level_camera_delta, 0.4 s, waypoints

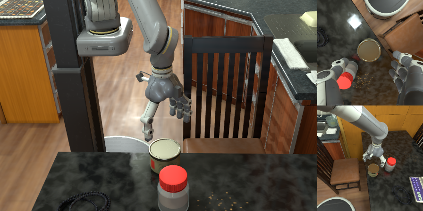R 0 627 872, 2 100 0, 68 -2 73, 123, tips 0 -74 176, 30 71 178, 0 72 178, -30 71 179. Camera 804, -2 54 84, 100 3 0

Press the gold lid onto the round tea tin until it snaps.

R499483500501500500501t500500500i500500500m500500500r500500500
